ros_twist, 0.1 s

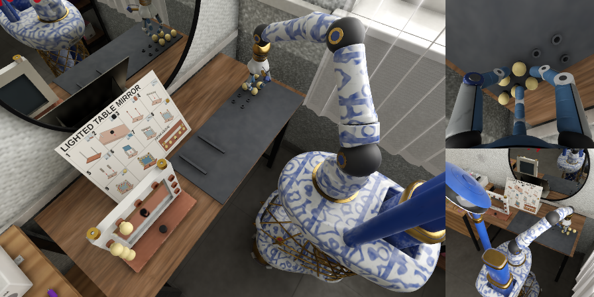R 546 -248 78, 0 0 -100, 92 39 0, 40, tips 0 -28 147, 24 14 147, -24 14 146. Base. Camera 171 507 905, 30 -41 -86, -80 -60 0

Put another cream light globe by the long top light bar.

twist: {linear: {x: 0.001, y: 0.000, z: -0.101}, angular: {x: 0.00, y: 0.00, z: 0.00}}
gripper: {position: 0.040}
thumb: {thumb_x: 0.000, thumb_y: 0.000, thumb_z: 0.000}
index: {index_x: 0.000, index_y: 0.000, index_z: 0.000}
middle: {middle_x: 0.000, middle_y: 0.000, middle_z: 0.000}
cmd_vel: {linear: {x: 0.000, y: 0.000}, angular: {z: 0.00}}
